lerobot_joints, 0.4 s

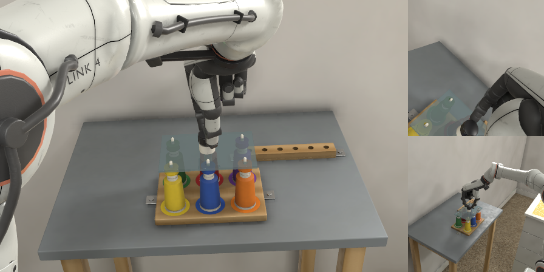R joints 26 10 97 17 56 -71, 638 -166 156, 0 1 -100, 97 25 0, 11, tips 19 44 177, 23 90 179, 10 63 99, -14 59 88, -31 58 79. Torso joints 342. Camera -87 -207 627, 83 6 -55, 4 -100 -5
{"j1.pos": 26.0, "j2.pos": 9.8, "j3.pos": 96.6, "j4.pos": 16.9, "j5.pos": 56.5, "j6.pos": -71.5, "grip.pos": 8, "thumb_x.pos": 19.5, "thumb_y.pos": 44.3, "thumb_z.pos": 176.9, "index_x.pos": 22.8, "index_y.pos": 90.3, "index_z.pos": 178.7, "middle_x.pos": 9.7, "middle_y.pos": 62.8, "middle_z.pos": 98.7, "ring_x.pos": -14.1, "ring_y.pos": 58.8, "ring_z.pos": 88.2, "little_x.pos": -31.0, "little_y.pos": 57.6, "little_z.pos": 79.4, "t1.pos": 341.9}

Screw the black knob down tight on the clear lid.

{"j1.pos": 25.9, "j2.pos": 9.7, "j3.pos": 96.6, "j4.pos": 16.8, "j5.pos": 56.5, "j6.pos": -71.3, "grip.pos": 13, "thumb_x.pos": 14.9, "thumb_y.pos": 39.2, "thumb_z.pos": 176.8, "index_x.pos": 27.9, "index_y.pos": 93.8, "index_z.pos": 178.5, "middle_x.pos": 9.7, "middle_y.pos": 62.7, "middle_z.pos": 97.9, "ring_x.pos": -14.3, "ring_y.pos": 59.3, "ring_z.pos": 87.5, "little_x.pos": -30.7, "little_y.pos": 57.6, "little_z.pos": 79.5, "t1.pos": 341.9}
